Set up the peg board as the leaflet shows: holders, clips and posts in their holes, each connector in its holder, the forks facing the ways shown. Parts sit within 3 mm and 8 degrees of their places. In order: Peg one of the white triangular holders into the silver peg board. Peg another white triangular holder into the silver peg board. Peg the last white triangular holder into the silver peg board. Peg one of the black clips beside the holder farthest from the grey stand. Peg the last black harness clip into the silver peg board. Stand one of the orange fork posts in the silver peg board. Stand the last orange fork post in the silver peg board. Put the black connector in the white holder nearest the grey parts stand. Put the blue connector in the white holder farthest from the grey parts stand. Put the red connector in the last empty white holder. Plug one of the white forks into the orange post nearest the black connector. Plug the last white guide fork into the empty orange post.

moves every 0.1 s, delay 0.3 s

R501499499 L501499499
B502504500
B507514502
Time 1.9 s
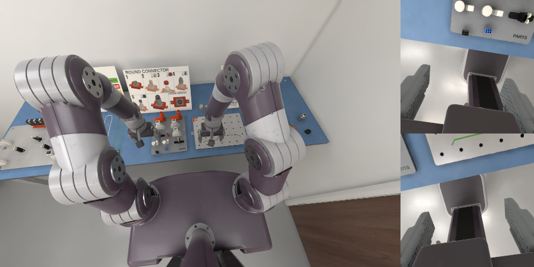C561 R512669334500600500600500508094e523548308 L436665329500600499600500509094e441546297

B513528504
B519540505
B523549506
R495500501 B526554507
B525553507
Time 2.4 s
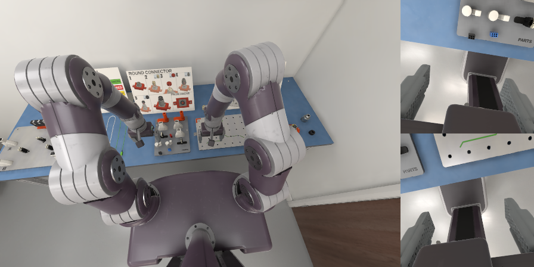C561 R511669334499600501600500508094e520548309 L434664330500600500600500509094e438546298

B523548506
B518538504
B513528503
B506514502
hold
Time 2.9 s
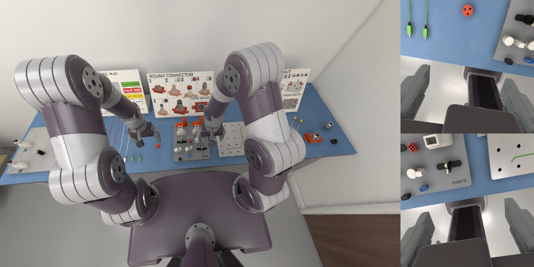C561 R513669334501600500600499508094e525548307 L437665329501600499600499509094e443545296

hold
hold
hold
hold
hold
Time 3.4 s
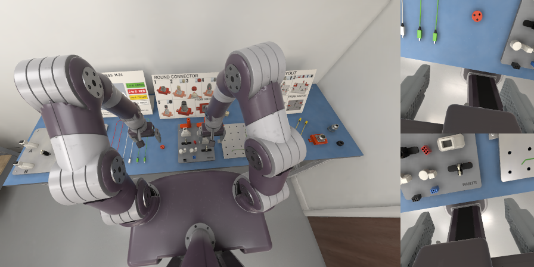C561 R512669334500600501600500508094e522548308 L436664329500600499600500509094e440545297

R500499499
hold
hold
hold
R494492505500500500496 L495499498500498500500
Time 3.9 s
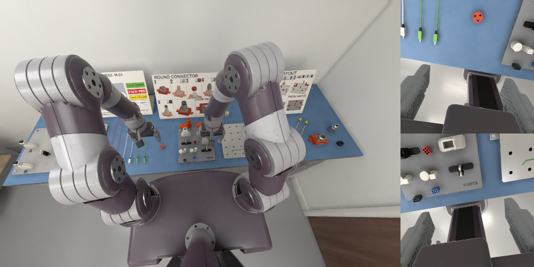C561 R512669334500600500600500508094e523548308 L436665329500600499600500509094e441546297

R486485512500500500482 L488499497500495500500
R473485522 L482499494500492500500
R462490531500500500487 L477500492500491500500
R455495538 L475500491500490500500
R454500539500500501488 L475500491500490501500
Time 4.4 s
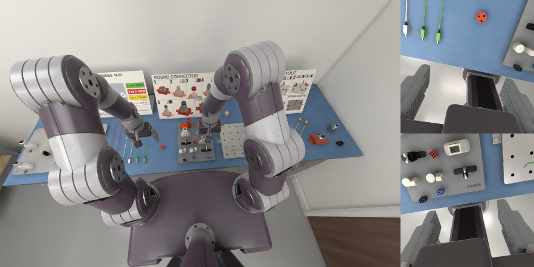C561 R506665339500600500600500508076e521547307 L431664328501600499599499516094e438546296

R456508537500500501500 L476499489500490501500
R461515534500500501493 L477499487500490501500
R467526528 L477499486500489500500
R475535521 L478499486500489500500
R484541514 L478499485499489501500
